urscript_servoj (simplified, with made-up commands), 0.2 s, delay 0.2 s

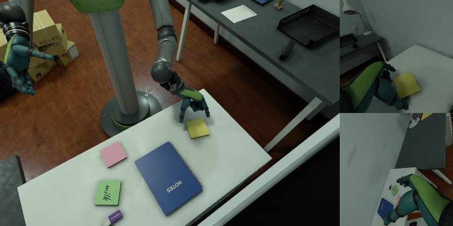R joints 14 27 -9 136 17 -77 122, 535 -184 289, 68 70 -21, 60 -70 -40, 96, tips 15 -12 123, 21 106 124, 4 106 125, -13 107 122, -28 104 102. L joints 29 8 -18 84 -27 -95 107, 642 285 50, 45 1 -89, 0 -100 -1, 65, tips 15 8 124, 16 -101 125, 6 -43 74, -10 -40 66, -22 -39 59. Camera 1031 86 714, -54 14 -83, 23 97 1
right: servoj([0.2527, 0.4721, -0.1542, 2.3773, 0.2967, -1.3526, 2.1329])
right: rq_move(0)
right: set_thumb([0.015, -0.012, 0.123])
right: set_index([0.021, 0.106, 0.124])
right: set_middle([0.004, 0.106, 0.125])
right: set_ring([-0.013, 0.107, 0.122])
right: set_little([-0.028, 0.104, 0.102])
left: servoj([0.5105, 0.1459, -0.3127, 1.4601, -0.4709, -1.6557, 1.8717])
left: rq_move(82)
left: set_thumb([0.015, 0.008, 0.124])
left: set_index([0.016, -0.101, 0.125])
left: set_middle([0.006, -0.043, 0.074])
left: set_ring([-0.010, -0.040, 0.066])
left: set_little([-0.022, -0.039, 0.059])

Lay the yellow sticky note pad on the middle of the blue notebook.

left: servoj([0.5280, 0.1571, -0.3339, 1.4058, -0.4496, -1.6249, 1.9050])
left: rq_move(81)
left: set_middle([0.006, -0.044, 0.075])
left: set_ring([-0.010, -0.041, 0.066])
left: set_little([-0.021, -0.039, 0.060])
